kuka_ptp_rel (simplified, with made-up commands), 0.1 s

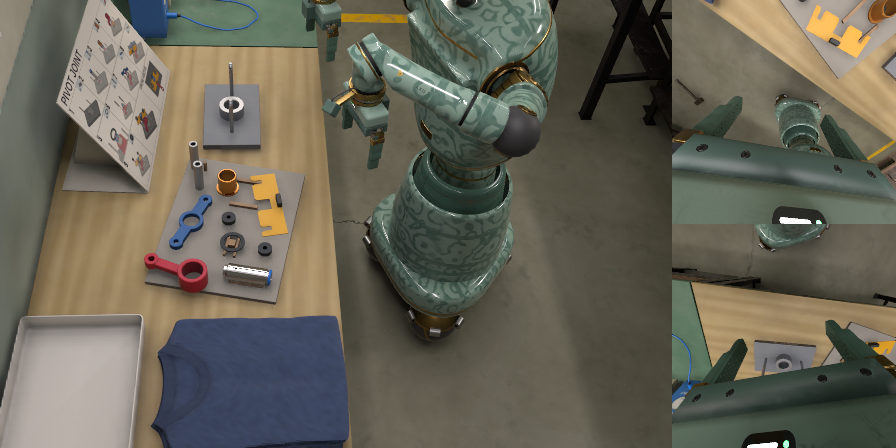R joints 130 38 -84 117 -106 123 -141, 420 -136 1029, 0 0 -100, 0 100 0, 110. L joints 147 46 -107 96 164 -126 93, 503 251 1080, 0 0 -100, 0 -100 0, 110. Torso joints 192. Base. Camera 1067 1211 2164, -31 -56 -77, -91 41 7

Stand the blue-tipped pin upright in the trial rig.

R: PTP_REL {A1 0.01, A2 0.05, A3 0.03, A4 0.06, A5 0.02, A6 0.00, A7 0.02}
L: PTP_REL {A1 0.05, A2 -0.01, A3 -0.01, A4 0.05, A5 0.03, A6 0.01, A7 0.05}
SET_base({forward 2.4, left 3.5, turn_left -0.19})
